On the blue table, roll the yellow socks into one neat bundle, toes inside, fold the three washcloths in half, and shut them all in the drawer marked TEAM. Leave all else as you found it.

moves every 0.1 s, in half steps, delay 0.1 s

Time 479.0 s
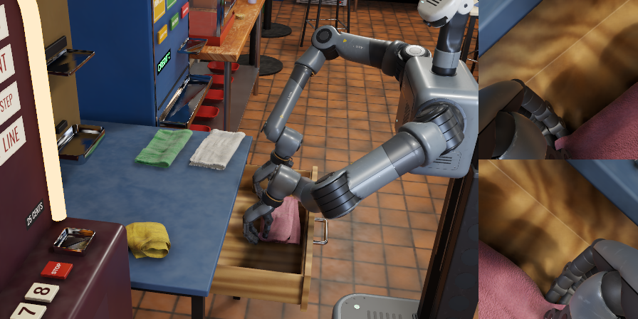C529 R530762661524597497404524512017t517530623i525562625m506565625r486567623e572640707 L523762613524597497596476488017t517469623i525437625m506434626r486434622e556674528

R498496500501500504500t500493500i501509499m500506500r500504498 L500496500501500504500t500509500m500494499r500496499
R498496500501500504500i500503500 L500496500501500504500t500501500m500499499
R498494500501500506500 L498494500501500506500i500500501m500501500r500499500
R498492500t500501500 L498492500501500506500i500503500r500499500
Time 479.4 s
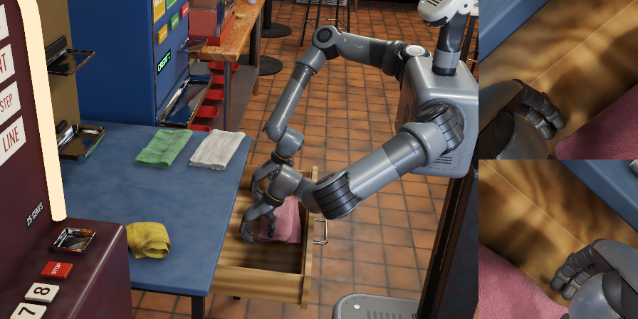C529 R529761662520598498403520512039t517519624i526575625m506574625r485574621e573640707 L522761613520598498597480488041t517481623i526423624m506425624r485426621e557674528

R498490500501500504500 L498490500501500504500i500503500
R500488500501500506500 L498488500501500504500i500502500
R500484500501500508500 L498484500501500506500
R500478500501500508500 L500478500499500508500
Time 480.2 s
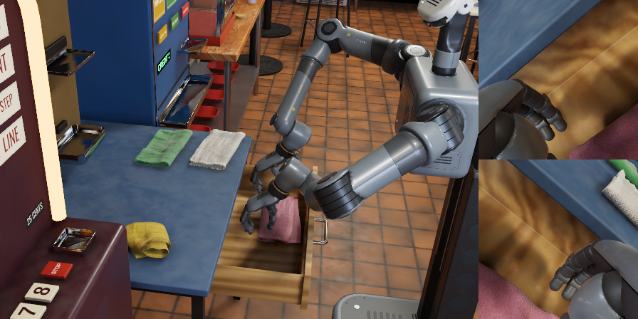C529 R529752662510600498401510512038t517519624i526574625m506574625r485574621e576636711 L522752613510600499599490488039t517481623i526426625m506426624r485426621e557672525

R512446498501500506500 L512446500501500508500
R514442498501500506500 L514442500501500506500
R512440498501500504500 L510440500501500504500
R508442499501500504500 L506442499501500504500
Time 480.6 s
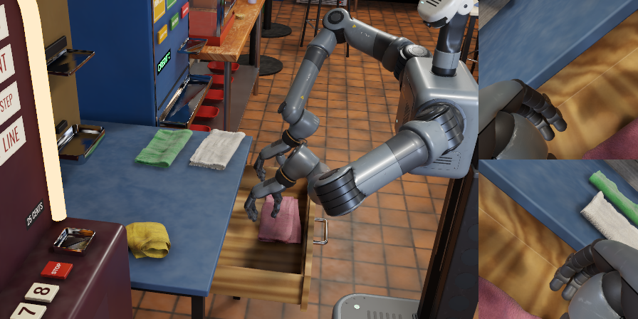C529 R531740661505600499401505512038t517519624i526574625m506574625r485574621e580628714 L525740613505600500599495488039t517481623i526426625m506426624r485426621e557668522

R500448500501500504500 L502448502501500504500e495474495
R498458500501500504500 L498458500499500504500
R498476500 L498476500
hold
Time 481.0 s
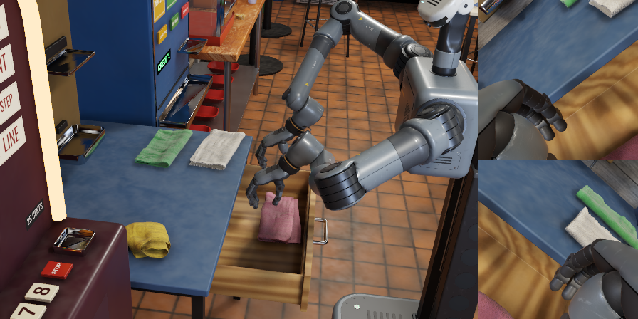C529 R531730661501600499401501512038t517519624i526574625m506574625r485574621e585621717 L525730612501600500599499488039t517481623i526426625m506426624r485426621e556663520

hold
L498502500
Lt500498500i500503500m500502500r500503500
L500508502501500496500t500496500i500505500m500505500r500505500
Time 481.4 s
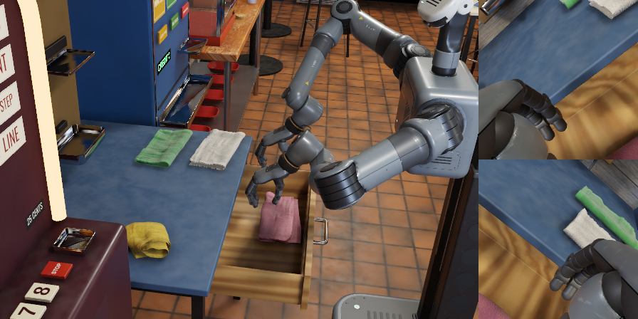C529 R531730661502600499401502512038t517519624i526574625m506574625r485574621e586621717 L525730613501600499599499488038t517481623i526426625m506426624r485426621e556662520

L502518502501500492500t499496500
L502530502498500486500t499496500i500505500m500505500r500505500
L503538504497500482500t500496500i500505500m500505500r500505500
L505544505499500478500t500496500i500505500m500505500r500505500
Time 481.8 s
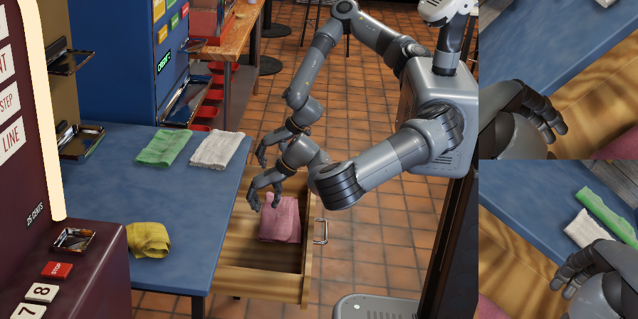C529 R531730661502600499401502512038t517519624i526574625m506574625r485574621e586621717 L525735613509600499599491488028t517476623i525432625m506431624r485432621e556663521

L507546505499498478500t500496500i500505500m500505500r500505500
L509548505499500478500t500496500i500505500m500505500r500505500e493510521
L511548504496500476500t500496500i500505500m500505500r500505500
L513546506497500478500t500496500i500505500m500505500r500505500
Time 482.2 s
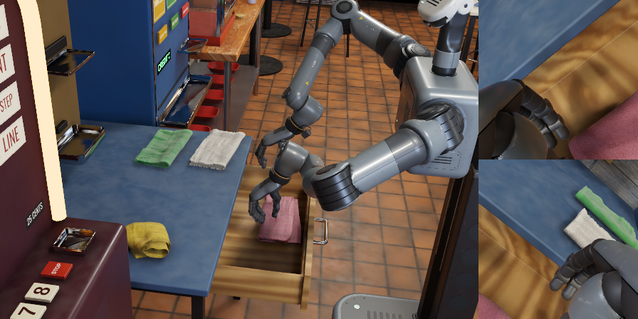C529 R531730661502600499401502512038t517519624i526574625m506574625r485574621e586621717 L528745614526596497596474488018t517472624i525438625m506437624r486438621e555666524

L519546507497500482500t500496500i500505500m500505500r500505500
L524546508499500484500t500495500i499505500m500505500r500505500
L524544508499498484500t500495500i499506500m500505500r500505500
L515542506498500486500t500495500i499506500m500505500r500505500
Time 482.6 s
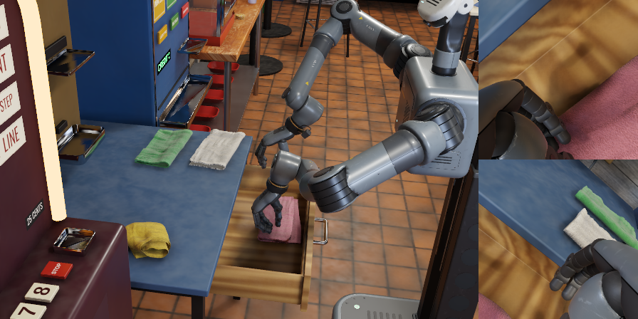C529 R531730661502600499401502512038t517519624i526574625m506574625r485574621e586621717 L533756616541591495590458489005t517466624i524444625m506444625r487444621e555672530

L509538503498500488500t500495500m500505500r500504500
L504530501t500495500
L500522500500500498500t500495500i500504499m500505500r500504500
L502514500t500495500i500504499m500504500r500505500
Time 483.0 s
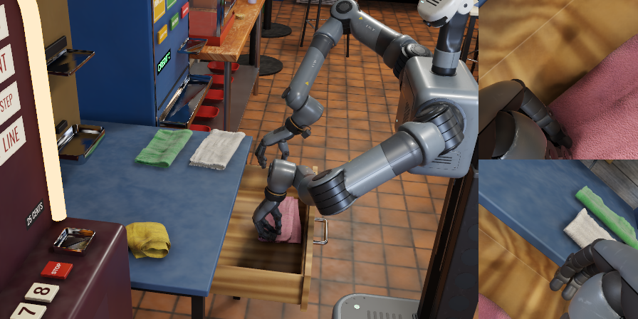C529 R531730661502600499401502512038t517519624i526574625m506574625r485574621e586621717 L534762617546589494588454489000t517462624i524450625m506450624r487448621e555675532

Lt500493500
Lt501491499r500502500
Lt501489496i500502499m500501499
R500500500 Lt503475490i499510495m500505497
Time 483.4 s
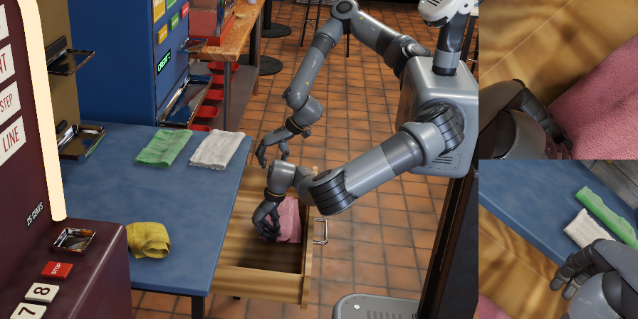C529 R531730661502600499401502512038t517519624i526574625m506574625r485574621e586621717 L534763617546589494588454489000t516462625i524452624m506453624r487453621e555675533

Lt505465483i499517492m500508496
L504510497t506463481i498519490m500509495
Li498518491
hold
hold
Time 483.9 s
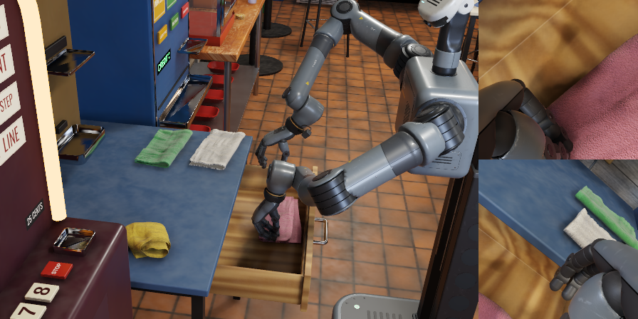C529 R531730661502600499401502512038t517519624i526574625m506574625r485574621e586621717 L534763617546589494588454489000t515459624i523453624m506454624r487453621e555675533

L506506497
L506502497t507465482e498494498
hold
hold
L508504499
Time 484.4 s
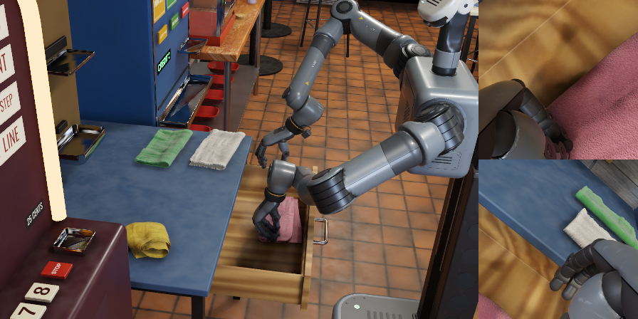C529 R531730661502600499401502512038t517519624i526574625m506574625r485574621e586621717 L534762617546588494588453489000t515458624i523453624m506453624r487453621e555674533

L512504498
L514504498
L516504497
L515504496
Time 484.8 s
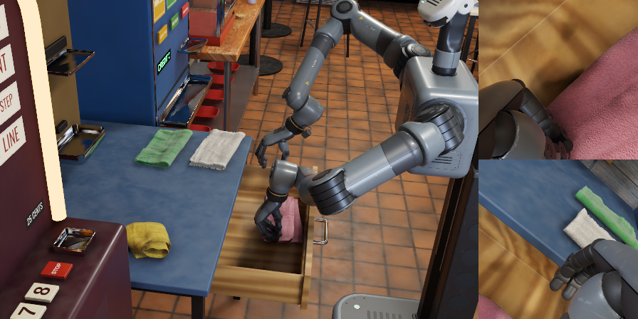C529 R531730661502600499401502512038t517519624i526574625m506574625r485574621e586621717 L536762617546589494588453489000t515458624i523453624m506453624r487453621e555675533

L514504496
hold
hold
hold
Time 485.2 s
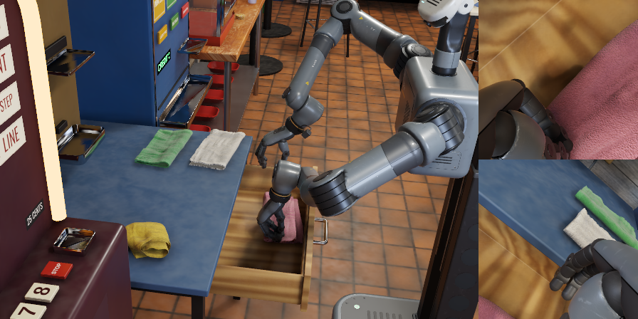C529 R531730661502600499401502512038t517519624i526574625m506574625r485574621e586621717 L538762616546588494588453489000t515458624i523453624m506453624r487453621e555675532

L504502499
L504500499
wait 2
L506502497
L510502498
L512502498
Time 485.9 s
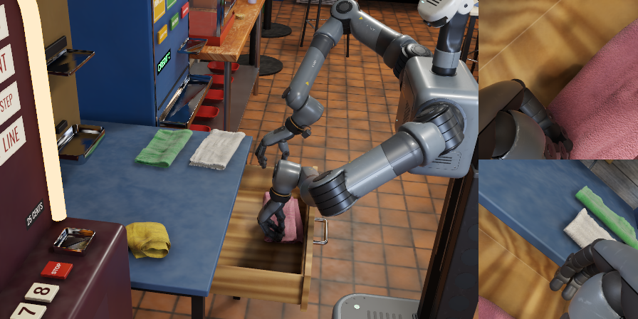C529 R531730661502600499401502512038t517519624i526574625m506574625r485574621e586621717 L538762616546588494588453489000t515458624i524452624m506453624r487453621e556675531

L512502498
L512502496
L510502496
L508502499
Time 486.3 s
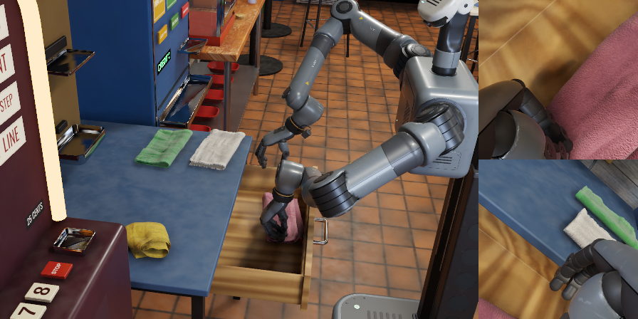C529 R531730661502600499401502512038t517519624i526574625m506574625r485574621e586621717 L540762616546588494588453489000t515458624i524452624m506453624r487453621e556675531

L504502499
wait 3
L502500498
hold
L500498498
L500496500
